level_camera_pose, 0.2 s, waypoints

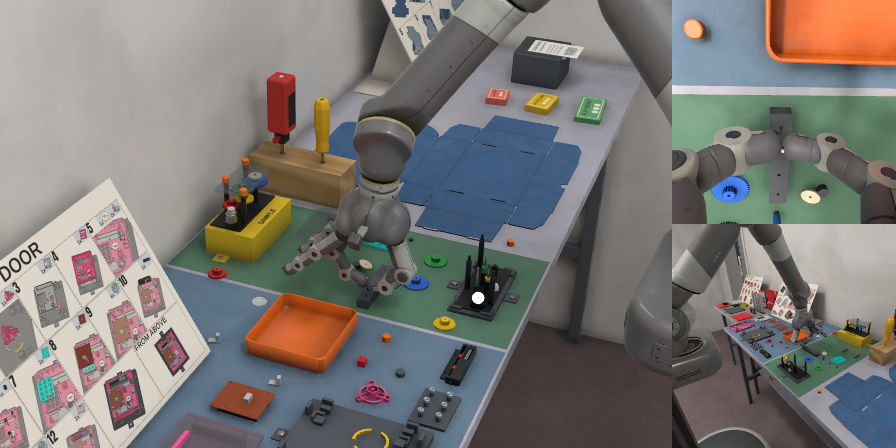R 58 966 1463, -8 100 4, -91 -9 40, 0, tips 0 -13 157, 30 120 161, 0 8 159, -30 121 160. Base. Camera 1002, 1 50 86, 100 -1 0
R514742616492600504409491540000t500500500i500500500m500500500r500500500 B500500500

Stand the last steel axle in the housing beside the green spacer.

R515738616t500507495i500491506m500488492r500492506
